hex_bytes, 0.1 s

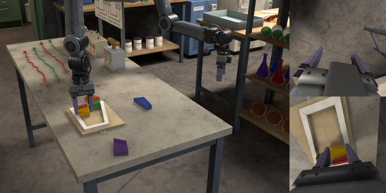R -259 636 1219, 0 100 -1, -92 -1 -38, 50. L 402 664 1657, 0 100 0, -36 0 -93, 94. Base. Camera 674, 0 43 90, 100 1 0

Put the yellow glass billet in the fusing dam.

8008008008078058034FF800800800800800800000800800800
